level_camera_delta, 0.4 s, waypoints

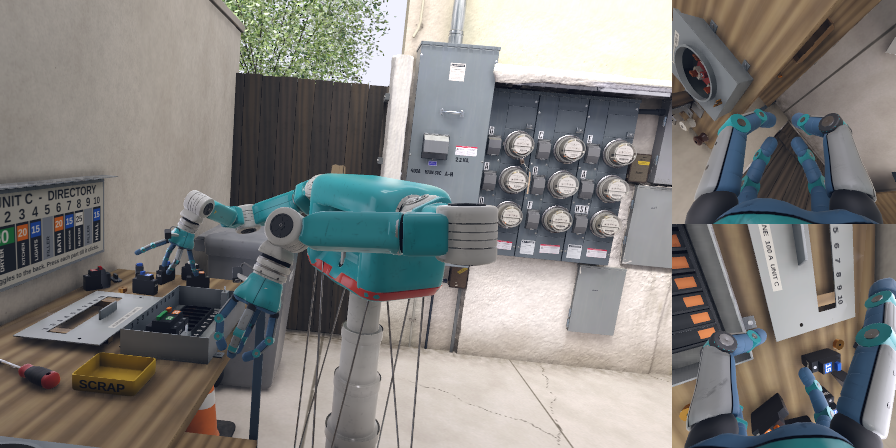R -479 395 1284, -38 91 -15, -51 -7 86, 55, tips 0 -34 123, 96 0 108, 0 34 123, -92 0 112. L -136 336 674, -32 90 -28, 0 29 96, 27, tips 0 21 123, 21 0 123, 0 -20 123, -21 0 123. Base. Camera 521, 1 17 99, 100 -9 0

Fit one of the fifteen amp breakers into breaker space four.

R449499635495554494499t500501500i499500501m500500500r496500497 L500500500500500500501t500501499i500500500m500500500r500500500 B500500500
